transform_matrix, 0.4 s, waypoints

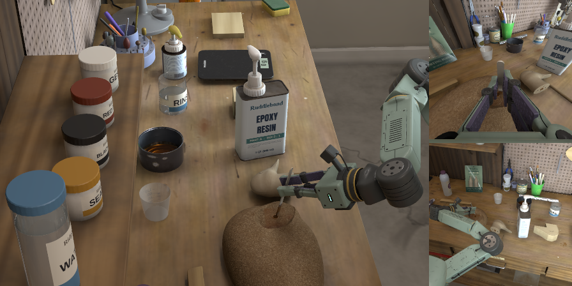R 731 -73 1047, 72 -53 -45, -59 -81 0, 8. Base. Camera 952 1031 1980, -5 -80 -59, -100 7 0
matrix: 0.365 -0.593 0.718 0.731 -0.269 -0.805 -0.528 -0.073 0.891 0.000 -0.454 1.047; gripper: 0.008
base: 0.000 0.000 0.000

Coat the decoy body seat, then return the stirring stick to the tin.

matrix: 0.366 -0.593 0.717 0.734 -0.271 -0.805 -0.528 -0.092 0.890 -0.002 -0.455 1.047; gripper: 0.000
base: 0.001 0.000 0.000
